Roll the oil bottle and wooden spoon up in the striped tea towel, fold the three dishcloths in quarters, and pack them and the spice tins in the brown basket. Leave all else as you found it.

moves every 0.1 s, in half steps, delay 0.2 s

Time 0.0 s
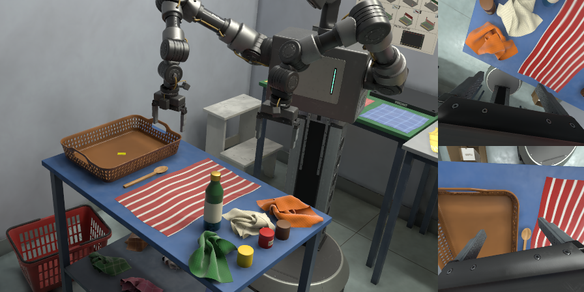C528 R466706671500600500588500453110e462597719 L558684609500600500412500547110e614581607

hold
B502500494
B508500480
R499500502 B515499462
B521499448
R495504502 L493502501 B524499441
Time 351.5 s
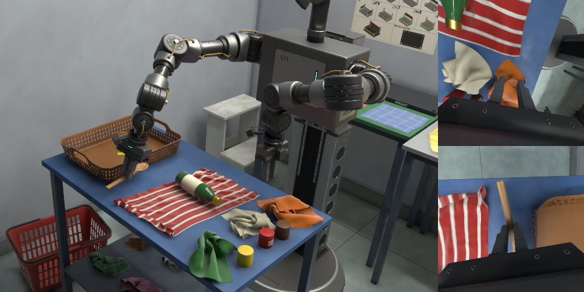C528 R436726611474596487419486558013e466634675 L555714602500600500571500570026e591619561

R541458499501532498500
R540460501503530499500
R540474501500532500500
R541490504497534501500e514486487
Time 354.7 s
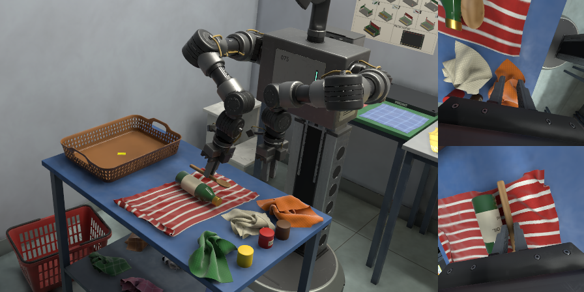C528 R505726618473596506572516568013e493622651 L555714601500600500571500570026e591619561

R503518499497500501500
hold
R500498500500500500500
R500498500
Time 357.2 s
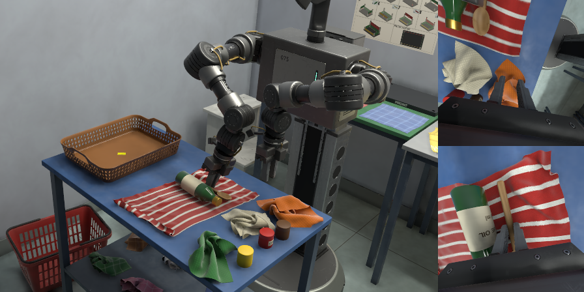C528 R506736616473596506572516568013e495632648 L555714601500600500571500570026e591619561

hold
R500498500
R501496498
R503492499
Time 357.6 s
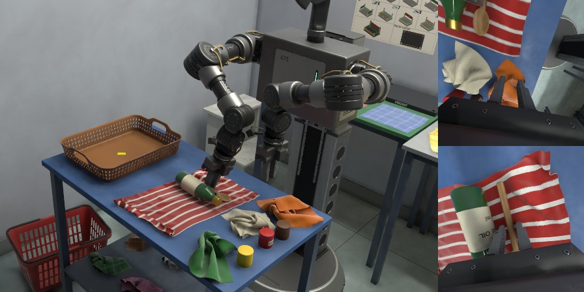C528 R506736616473596506572516567023e495632648 L555714601500600500571500570026e591619561

R504484500
R511472501
R517460502e509464500
R515464501
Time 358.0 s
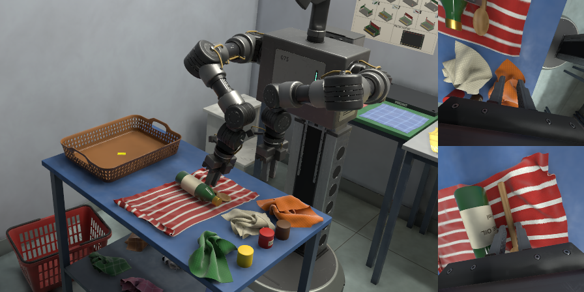C528 R507733616473596506572517567021e495630648 L555714601500600500571500570026e591619561

R508482502
hold
R498500499
hold
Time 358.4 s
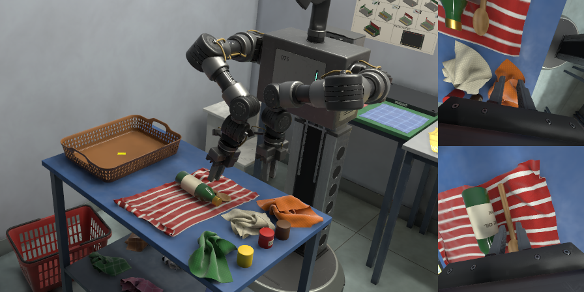C528 R510728616473596506572517567021e496625648 L555714602500600500571500570026e591619561

R496496512499498497505 L497504505
R492488532501498489500 L490512510500498500500
R485482544502498483500 L483518516500496500500
R482482550501498480500 L479520518
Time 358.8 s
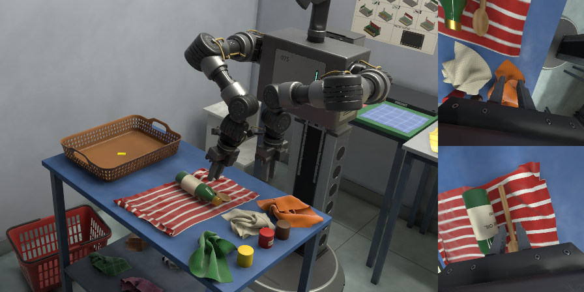C528 R509727618474596506572515568021e495624649 L555715602500600500571500570026e591619561

R482484550501498482500 L481520519500498500500
R485482549501496482500 L483520518500496500500
R490488549501496485500 L487520516
R491504550498496487500 L486522513
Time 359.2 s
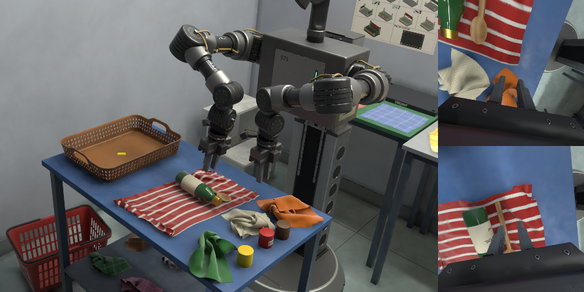C528 R505723628487599506572505569026e482621660 L550719606500600500569500572026e586623563

R494518549496496491500 L487522511
R494520549495496493500e464512542 L489524512
R494520549495496493500e466510543 L489522512
R496518550495496493500 L489522512
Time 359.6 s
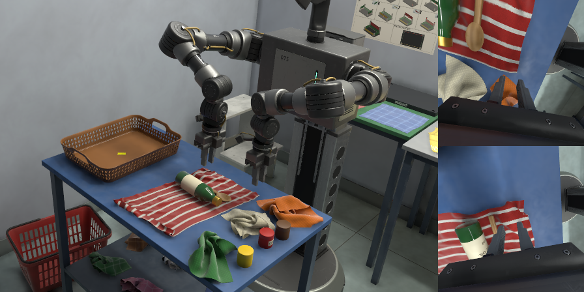C528 R504725639495600504570500571026e471622671 L548724609501600500569500573026e581627566

R498514538496496495500 L491518509
R499508520
hold
hold
